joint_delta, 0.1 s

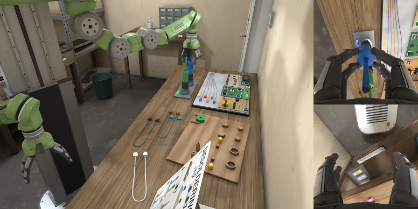R joints -15 -57 60 110 120 148 49, 272 -146 842, 0 0 -100, 9 100 0, 126, tips 18 -74 147, 18 74 147, -18 74 147, -18 -74 147. L joints 80 47 34 25 129 136 -114, 180 788 964, 0 0 -100, 95 30 0, 25, tips 21 18 145, 18 -22 147, -18 -15 145, -18 21 146. Torso joints 679. Base. Camera 959 -232 1427, -63 58 -51, 69 72 -3

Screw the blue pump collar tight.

R500500501500500500500500 L500500496500501497502506t499505500i500497500m500494501r500503500 B500500500
